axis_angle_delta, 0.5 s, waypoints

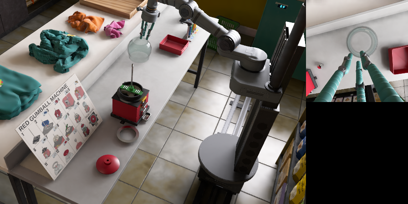R 743 -202 199, 16 -2 -99, 34 -94 8, 30. Base. Camera 296 1625 1362, 13 -72 -68, -96 -25 8

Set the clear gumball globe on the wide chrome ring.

position: 0.0 0.2 0.0; rotation: -0.98 0.18 0.10 0.2
base: -1.3 -7.5 0.0
